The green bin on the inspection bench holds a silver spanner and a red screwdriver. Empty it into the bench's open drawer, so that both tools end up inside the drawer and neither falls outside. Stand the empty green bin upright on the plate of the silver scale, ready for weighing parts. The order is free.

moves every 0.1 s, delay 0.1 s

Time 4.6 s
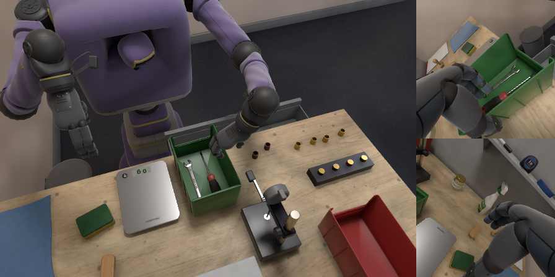C553 R429631350500600500531500405082t517489604i526592607m507592607e369640386 L513671368513599504594486532043t517489605i526431606m507431606e528645440

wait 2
L497508505
L495518509t500493500i500506500m500506500
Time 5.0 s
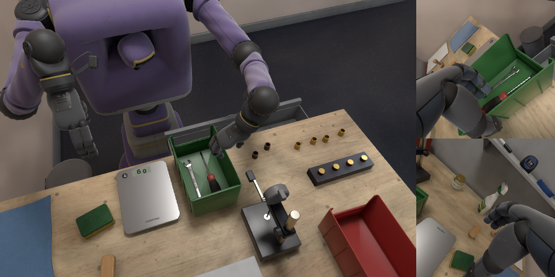C553 R429631350500600500531500405082t517489604i526592607m507592607e369640386 L512671368513599504594486532043t517489605i526431606m507431606e528645440

L496528509t500487500i500512500m500512500
L497535507i500512500m500512500
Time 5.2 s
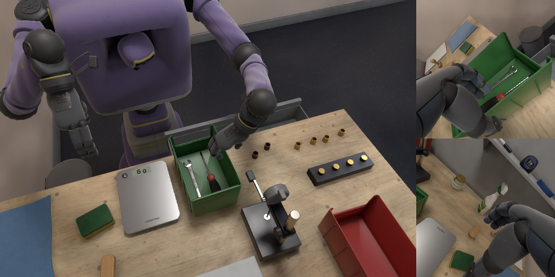C553 R429631350500600500531500405082t517489604i526592607m507592607e369640386 L511676370513599504594486532037t517486605i526433606m507433606e529651443

L497537505t500498500i500501500m500501500
L498533503t501490498i500507498m500503499
